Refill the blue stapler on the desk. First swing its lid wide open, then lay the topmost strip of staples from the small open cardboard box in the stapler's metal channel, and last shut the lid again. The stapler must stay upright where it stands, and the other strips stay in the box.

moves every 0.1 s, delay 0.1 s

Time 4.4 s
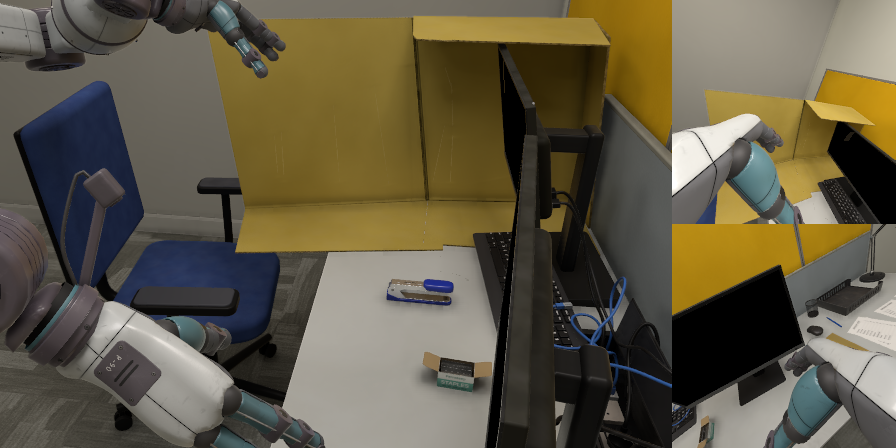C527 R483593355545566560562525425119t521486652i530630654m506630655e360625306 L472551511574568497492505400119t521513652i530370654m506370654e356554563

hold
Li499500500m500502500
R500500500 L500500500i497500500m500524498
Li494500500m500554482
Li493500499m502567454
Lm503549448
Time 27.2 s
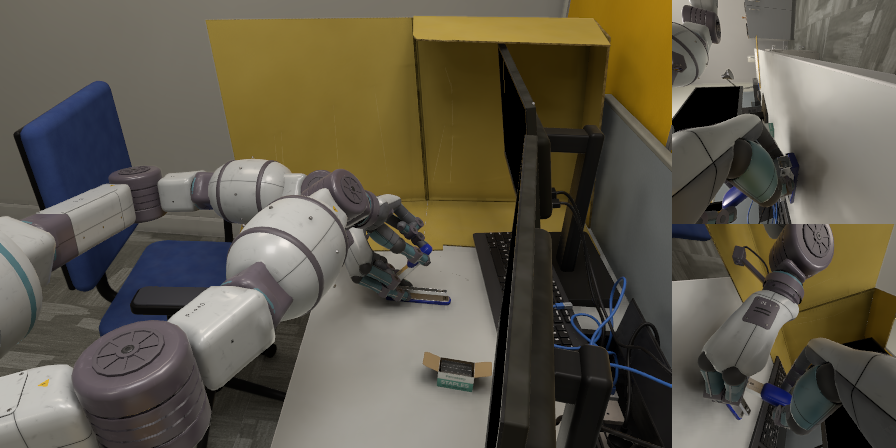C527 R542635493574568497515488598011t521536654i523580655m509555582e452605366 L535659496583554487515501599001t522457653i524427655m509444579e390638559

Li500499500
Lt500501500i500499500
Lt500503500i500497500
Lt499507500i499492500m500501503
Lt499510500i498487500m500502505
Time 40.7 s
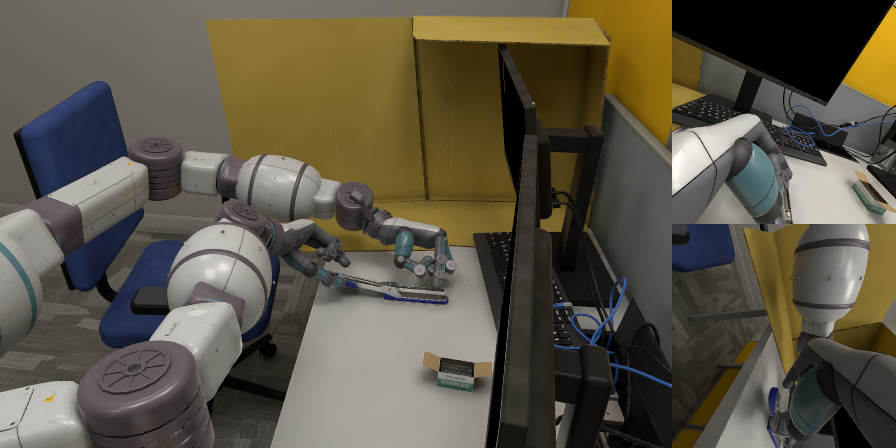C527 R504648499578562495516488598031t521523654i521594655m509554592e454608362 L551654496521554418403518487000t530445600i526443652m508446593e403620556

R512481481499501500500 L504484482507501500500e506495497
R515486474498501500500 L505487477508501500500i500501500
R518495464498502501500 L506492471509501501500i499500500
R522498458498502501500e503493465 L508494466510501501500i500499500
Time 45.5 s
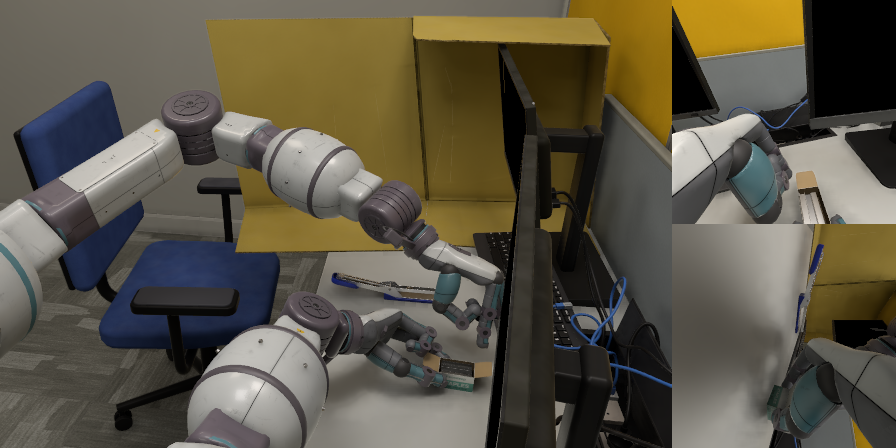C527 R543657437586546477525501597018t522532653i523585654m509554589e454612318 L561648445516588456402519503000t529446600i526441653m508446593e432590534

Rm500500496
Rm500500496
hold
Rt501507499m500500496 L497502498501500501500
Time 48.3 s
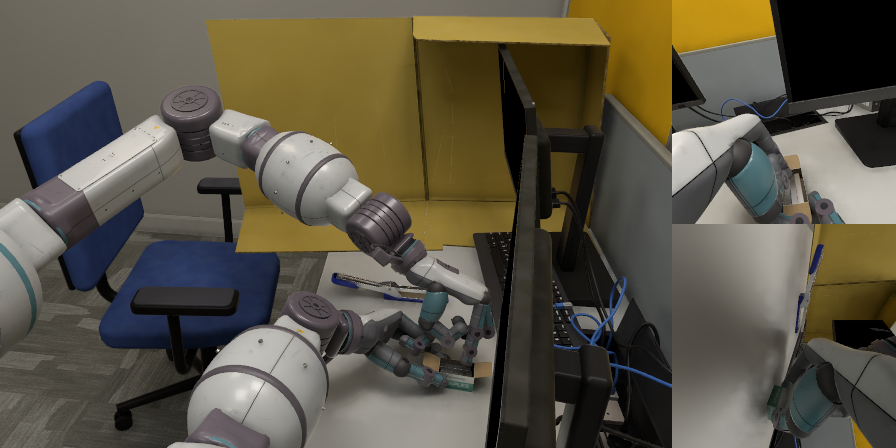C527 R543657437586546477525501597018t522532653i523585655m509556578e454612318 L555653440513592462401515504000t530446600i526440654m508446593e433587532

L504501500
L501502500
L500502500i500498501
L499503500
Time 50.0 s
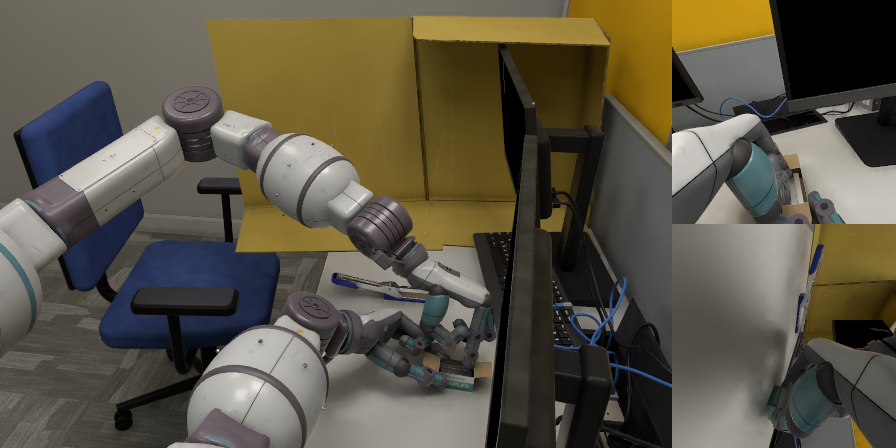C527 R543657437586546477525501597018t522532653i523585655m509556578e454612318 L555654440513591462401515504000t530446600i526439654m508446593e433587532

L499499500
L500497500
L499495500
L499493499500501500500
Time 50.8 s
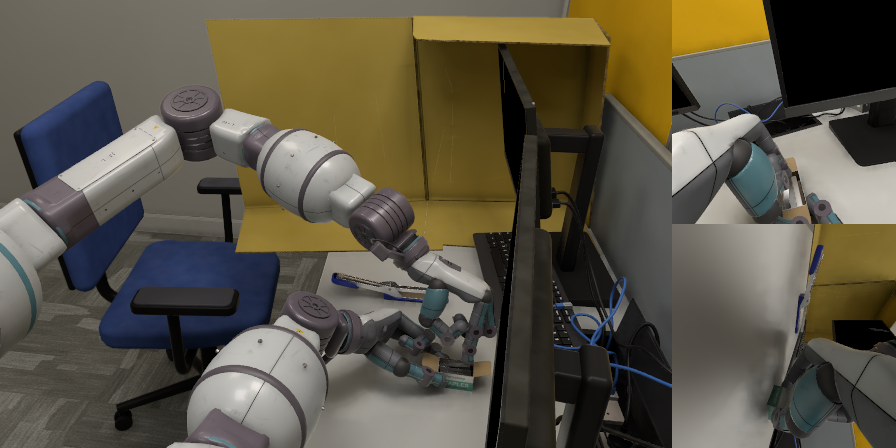C527 R543657437586546477525501597018t522532653i523585655m509556578e454612318 L553650438509592461402516514000t530446600i526439654m508446593e433588532

L494499491499518501500i500501500
L493500491499518501500
L493501493499516500500i500502499
L493501494500512500500i500504499
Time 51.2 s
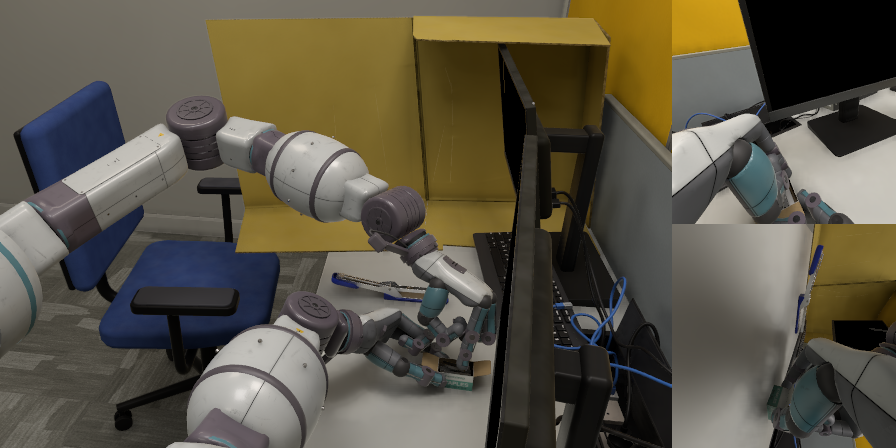C527 R543657437586546477525501597018t522532653i523585655m509556578e454612318 L551650434499592460408515536000t530446600i526439654m508446593e435594533

L496502497500508500500
L499503498
L501504498
L502503497
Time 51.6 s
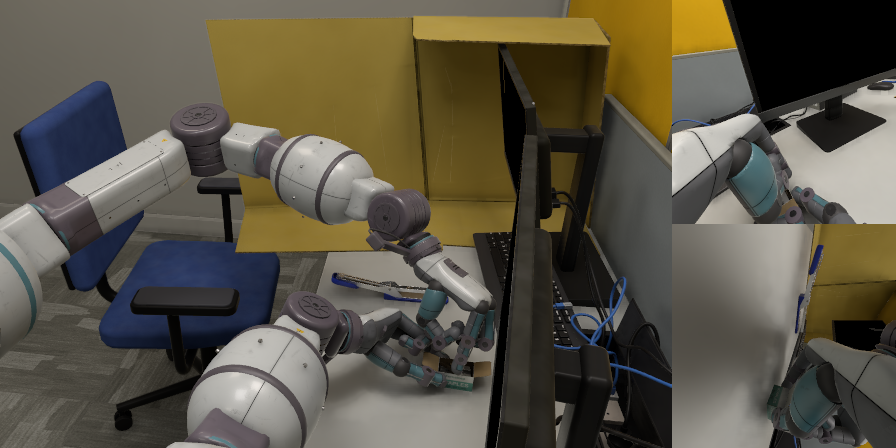C527 R543657437586546477525501597018t522532653i523585655m509556578e454612318 L550651433497592460411516543000t530446600i526440654m508446593e437596532

L502502495i500503499
L503501494i500503499
L504500494i500501500
L504498496500499500500i500499500
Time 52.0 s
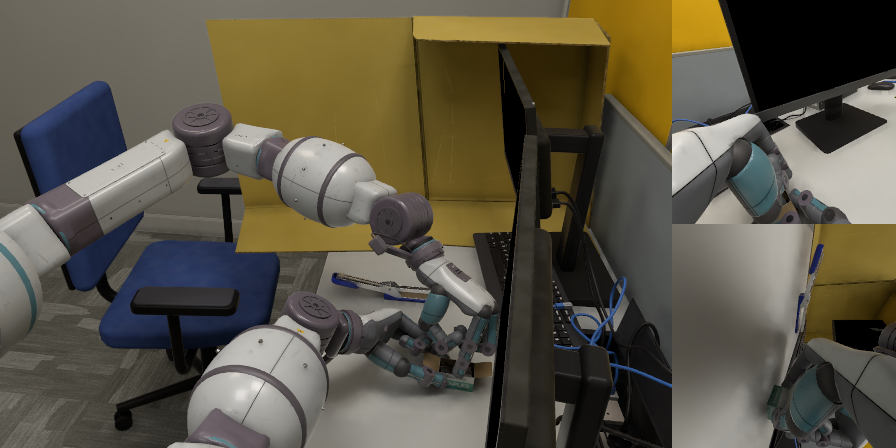C527 R543657437586546477525501597018t522532653i523585655m509556578e454612318 L551651431497592460411515542000t530446600i526441653m508446593e438595531

L505492503500492500500
L506486512500484500500
L508485522500480500500i500499500
L510488527500480500500
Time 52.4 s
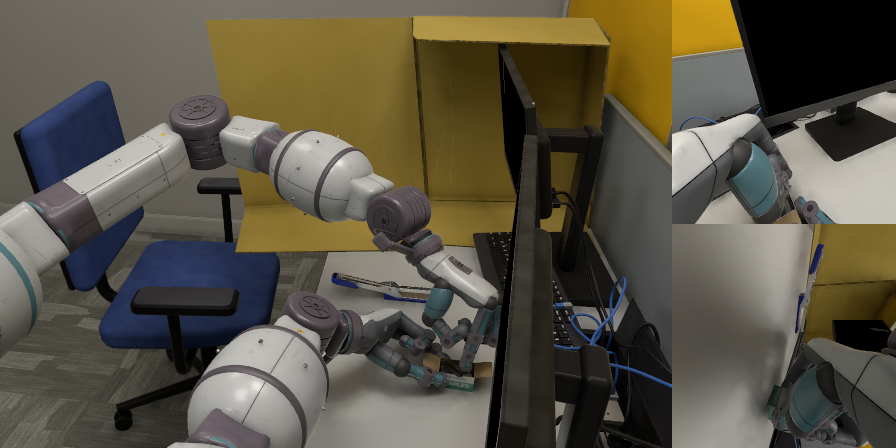C527 R543657437586546477525501597018t522532653i523585655m509556578e454612318 L553647435503591459405515527000t529446600i526441653m508446593e435589531

L511494528500482500500
L510496525501485500500e492492503
L507498519501490500500e495498503
L505499514501493500500e497497501
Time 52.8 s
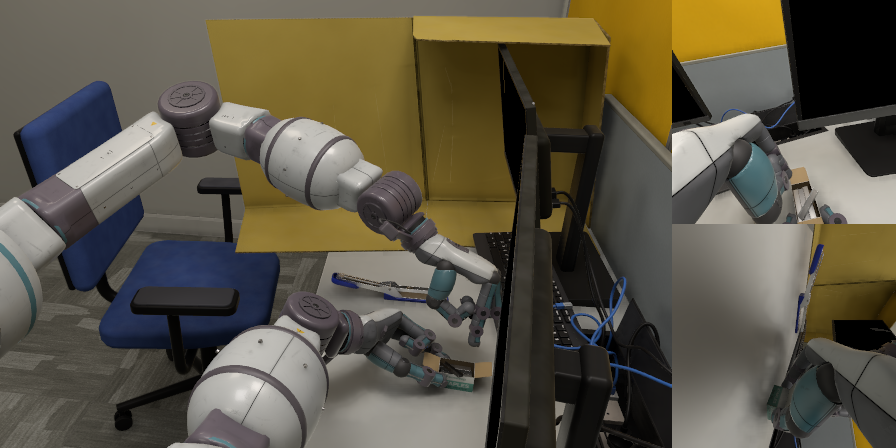C527 R543657437586546477525501597018t522532653i523585655m509556578e454612318 L558645445512591461401515505000t529446600i526441653m508446593e432585532

L503500507
hold
hold
Rt500506499
hold
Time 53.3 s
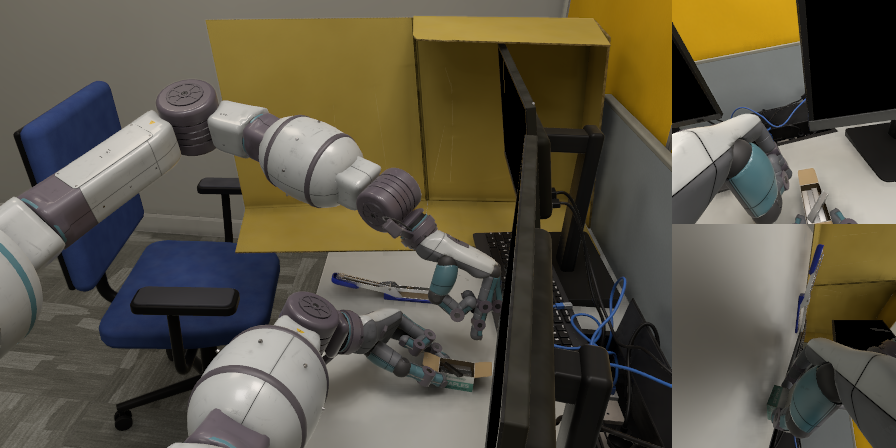C527 R543657437586546477525501597018t522532653i523585655m509556578e454612318 L559645446513591462401515503000t529446600i526441653m508446593e431584532

Rt500503499i501497499 L499500507498500499500
Rt500501500i500500501 L498499520495499499500
Rt500499500i500501500 L497497538492498498500
R500500501 L496495550489498498500
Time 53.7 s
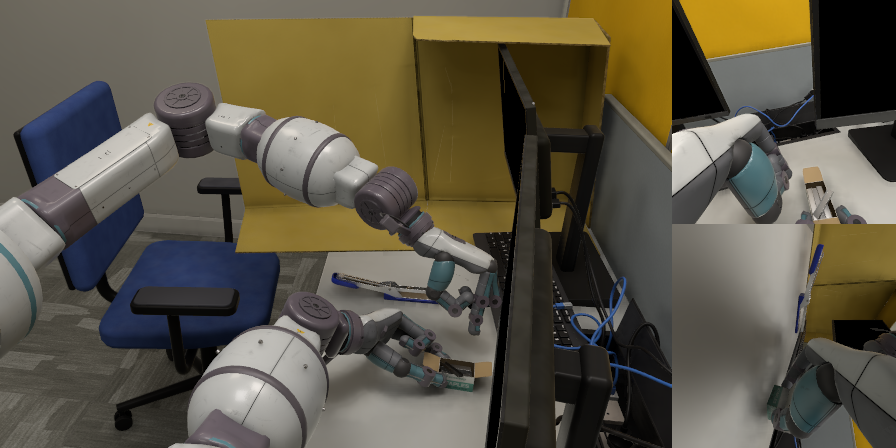C527 R543657437586546477525500597020t522531653i523587655m509556578e454612318 L558644456515588455401517501000t529446600i526441653m508446593e427589538

R500497500t500499500i500501499 L495495557487498498500
R500492500501500502500t500499500 L495496559487498498500
R500486500502501505500t500504499i500496499m500499514 L495496559487497497500
R500482500503503506500t501508498i501492499m500499511 L494498557487498498500
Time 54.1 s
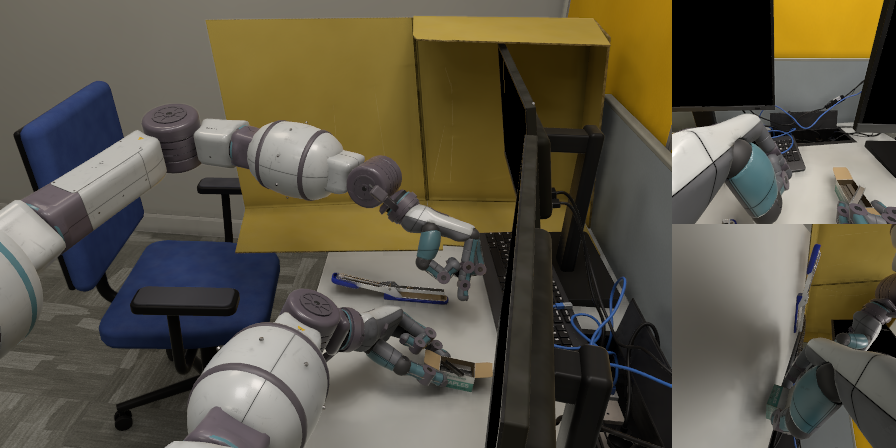C527 R543654437585548478526500597020t522530653i523587654m509555581e453610317 L556642476519580443402519495000t529446600i526441653m508446593e415603549

R501482500503506507500t500511498i501490499m500500505e499484507 L494501558486498498500
R502486499504510507500m500500496e500488510 L494506557486499499500
R504488499505513506500m500500496e501492514 L494513556486499499500
R505492499506515505500i501491498m500500496e502497516 L494518555485500499500
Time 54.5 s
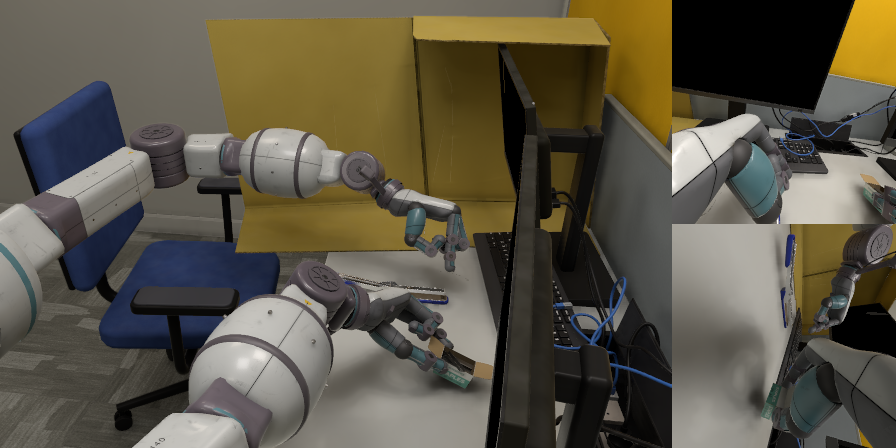C527 R543648436577557471537497593017t521533653i523585655m509554585e454606321 L554644498521567429403519489000t529446600i526441653m508446593e406615555

R506492499506516505500t501508498m500500496 L494519550486500499500
R506494499506517505500 L494517542488501499500
R506494499506517504500m500500497 L496512530491501500500
R506496497507518503500 L498508521494500500500
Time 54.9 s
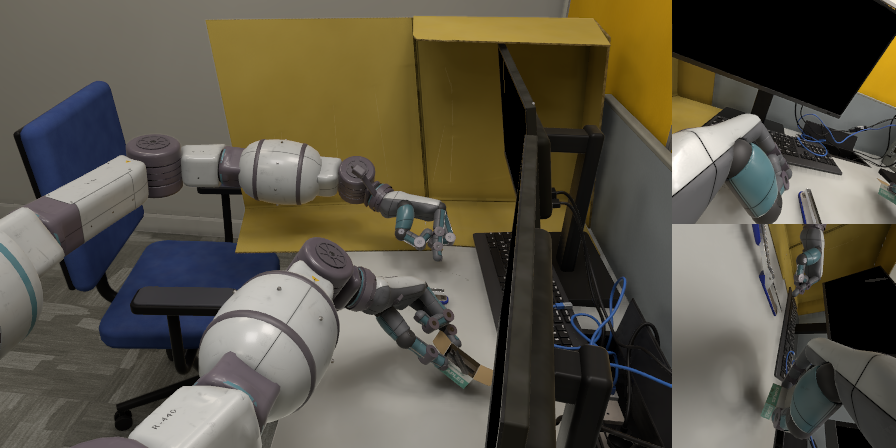C527 R545646435563566459560492580017t521532653i523585655m509555580e455606328 L552650516521554418403518487000t529446600i526441653m508446593e402619556

R506496498508517502500m500501498 L499505512496500500500
R506498498508517501500 L499503506
R506499499508517500500e501503518 L499501502
R506499498509517500500e501503517
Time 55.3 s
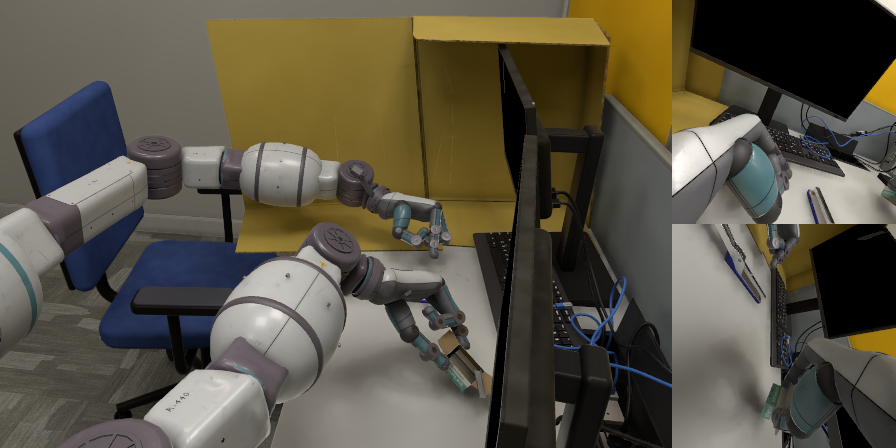C527 R547646434553572454575486564018t521532653i523585655m509555579e455608336 L551651519521552417403518486000t529446600i526441653m508446593e402620556

R505499499508515500500e500502514
R504500498507512500500
R503500499505509500500
R502500499503506500500
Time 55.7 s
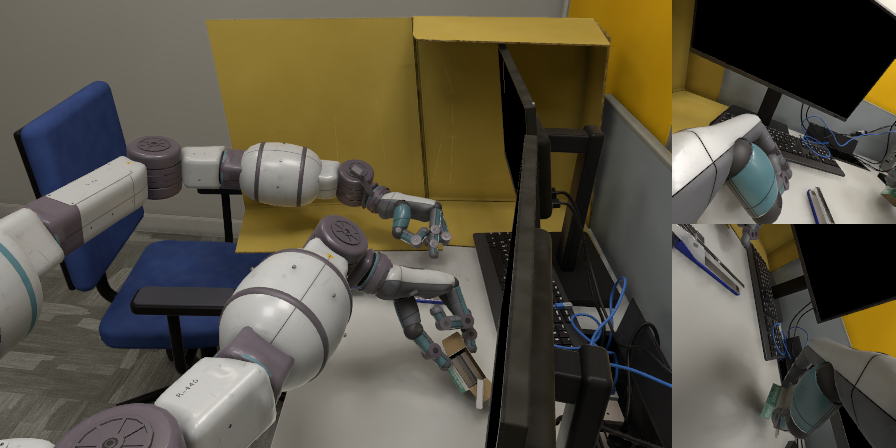C527 R548646433544577453585480548018t521532653i523585655m509556579e456609340 L551651519521552417403518486000t529446600i526441653m508446593e402620556

R501499500501504500500
hold
hold
hold
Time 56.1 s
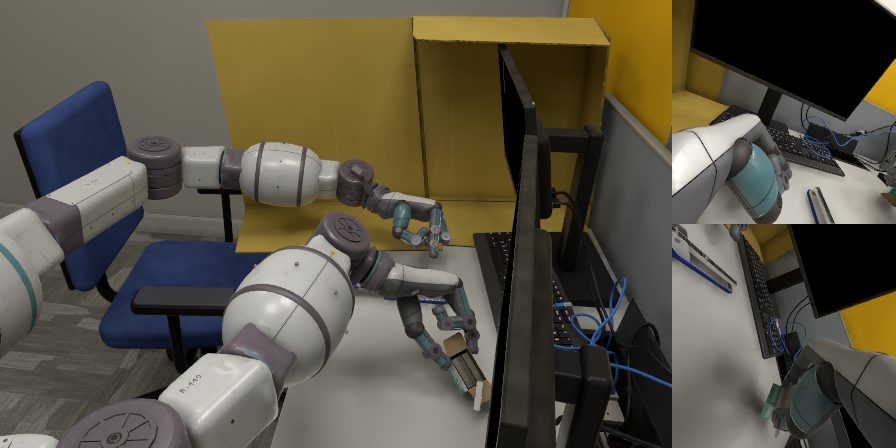C527 R549646433542577453587480545018t521532653i523585655m509556579e456609342 L551651519521552417403518486000t529446600i526441653m508446593e402620556

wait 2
R500501500499499499500
R499501501499497499500
R498502501498496499500
R498502501497495499500
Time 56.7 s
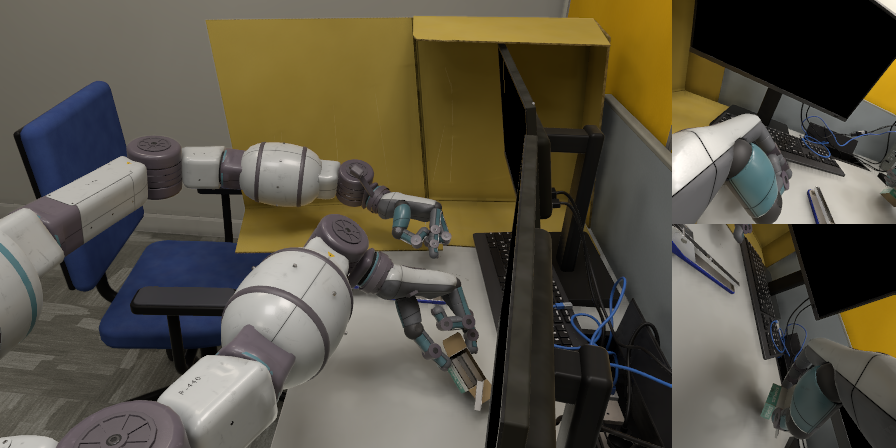C527 R548646434545576453585480548018t521532653i523585655m509556579e456609341 L551651519521552417403518486000t529446600i526441653m508446593e402620556

R497503501496493498500
R497504502495491497500
R497504502494490497500
R496504503494490497500
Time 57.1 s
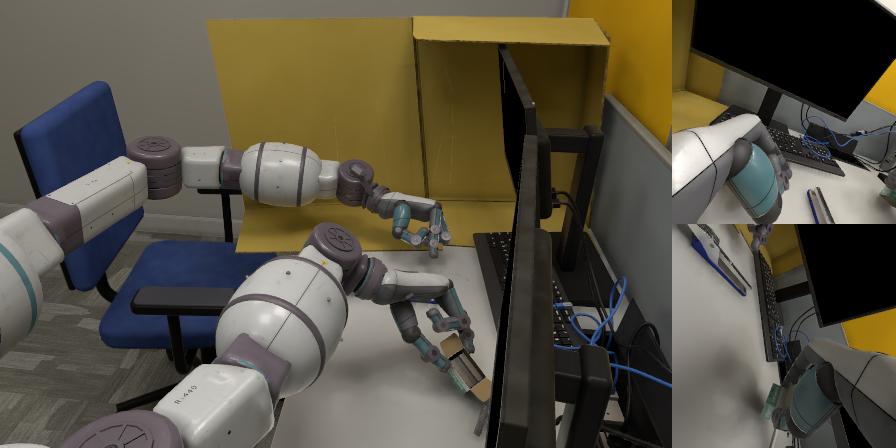C527 R547647434553571453579480559018t521532653i523585655m509556579e456609337 L551651519521552417403518486000t529446600i526441653m508446593e402620556

R497504502495490497500e499496488
R497505502495489498500e499498487
R497504501495490498500e500507488
R496505502494490498500e501517489
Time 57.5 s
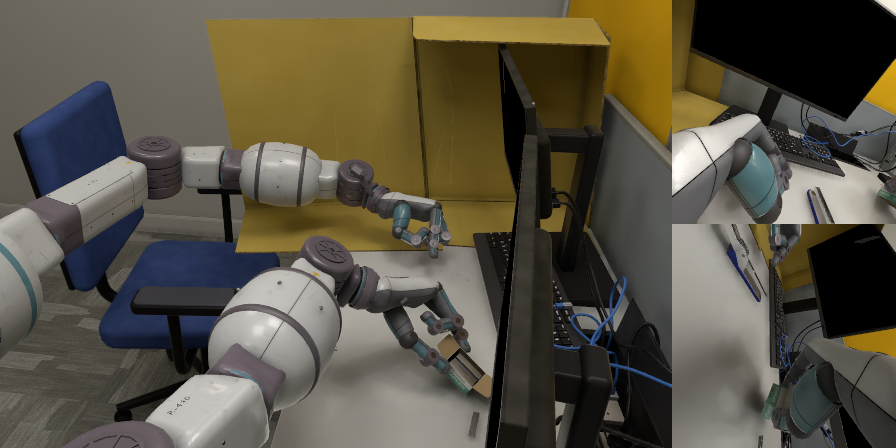C527 R546648436562565456569483571018t521532653i523585655m509556579e455609333 L551651519521552417403518486000t529446600i526441653m508446593e402620556

R497505501494490497500e501514489
R498504501494490497500
R497503501495490497500
R497502501495490497500
